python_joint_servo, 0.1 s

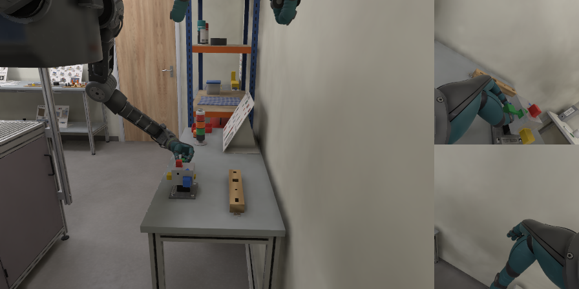R joints 27 120 -17 125 102 -51 29, 438 -411 588, 0 0 -100, 100 0 0, 96, tips 15 -12 123, 21 106 124, 4 106 125, -13 107 122. L joints -26 26 8 69 128 -70 -48, 270 311 93, 0 -97 -25, -100 0 0, 6, tips 15 -31 124, 15 -61 126, 6 -44 63, -10 -42 56. Torso joints 625. Base. Camera 432 -763 557, -2 94 -34, 100 3 1
right.servo_j([0.464, 2.089, -0.294, 2.179, 1.777, -0.897, 0.505])
right.gripper.move(0.096)
right.move_thumb(0.015, -0.012, 0.123)
right.move_index(0.021, 0.106, 0.124)
right.move_middle(0.004, 0.106, 0.125)
right.move_ring(-0.013, 0.107, 0.122)
left.servo_j([-0.459, 0.452, 0.143, 1.198, 2.237, -1.222, -0.838])
left.gripper.move(0.006)
left.move_thumb(0.015, -0.031, 0.124)
left.move_index(0.015, -0.061, 0.126)
left.move_middle(0.006, -0.044, 0.063)
left.move_ring(-0.010, -0.042, 0.056)
torso.move(0.625)
base.move(0.000, 0.000, 0.000)

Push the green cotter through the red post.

right.servo_j([0.463, 2.089, -0.292, 2.178, 1.779, -0.898, 0.505])
left.servo_j([-0.481, 0.427, 0.131, 1.249, 2.223, -1.184, -0.837])
left.gripper.move(0.000)
left.move_thumb(0.017, -0.047, 0.120)
left.move_index(0.018, -0.046, 0.121)
